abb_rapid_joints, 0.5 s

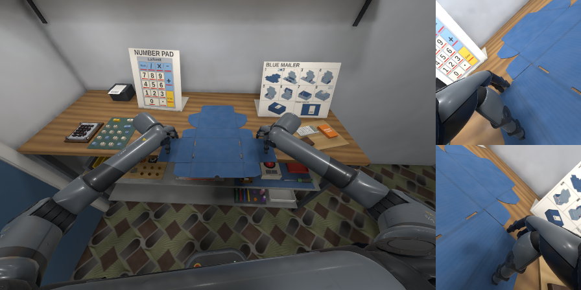R joints 20 55 -33 106 36 -65 42, 591 -285 878, -8 0 -100, 100 0 -8, 64, tips 17 -8 123, 29 101 125, 6 44 75, -13 40 67. L joints 34 43 -41 97 36 -67 36, 633 177 881, -8 2 -100, -98 20 8, 93, tips 17 8 123, 29 -102 125, 6 -100 125, -13 -40 66. Torso joints 682. Base. Head -6 49. Camera 126 -8 1434, 65 -7 -76, -10 -100 0
T_ROB_R: MoveAbsJ [20.0,55.2,-32.5,106.4,35.6,-65.1,42.5], vmax, fine, tool0;
T_ROB_R: g_MoveTo 64.5;
T_ROB_R: Set_thumb [17.0,-8.4,123.3];
T_ROB_R: Set_index [28.5,100.8,124.8];
T_ROB_R: Set_middle [5.6,44.3,74.7];
T_ROB_R: Set_ring [-13.1,40.4,67.2];
T_ROB_L: MoveAbsJ [33.7,43.0,-41.4,97.1,35.8,-67.0,35.5], vmax, fine, tool0;
T_ROB_L: g_MoveTo 92.7;
T_ROB_L: Set_thumb [16.9,8.2,123.3];
T_ROB_L: Set_index [28.6,-102.0,124.9];
T_ROB_L: Set_middle [5.6,-100.1,124.6];
T_ROB_L: Set_ring [-13.1,-40.3,66.5];
Set_torso [682.3];
Set_base [0.0,0.0,0.0];
Set_head [-5.7,49.4];

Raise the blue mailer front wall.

T_ROB_R: MoveAbsJ [17.6,56.6,-32.3,109.6,35.6,-66.0,43.6], vmax, fine, tool0;
T_ROB_R: g_MoveTo 62.7;
T_ROB_R: Set_thumb [16.9,-8.5,123.2];
T_ROB_R: Set_index [28.6,95.7,126.2];
T_ROB_R: Set_middle [5.6,43.9,75.5];
T_ROB_R: Set_ring [-13.1,40.2,67.5];
T_ROB_L: MoveAbsJ [31.8,44.1,-41.2,99.8,35.8,-68.0,36.0], vmax, fine, tool0;
T_ROB_L: g_MoveTo 91.3;
T_ROB_L: Set_thumb [17.0,8.3,123.6];
T_ROB_L: Set_index [28.6,-100.0,124.9];
T_ROB_L: Set_middle [5.6,-100.4,124.9];
T_ROB_L: Set_ring [-13.1,-40.2,66.2];
Set_head [-5.9,49.4];
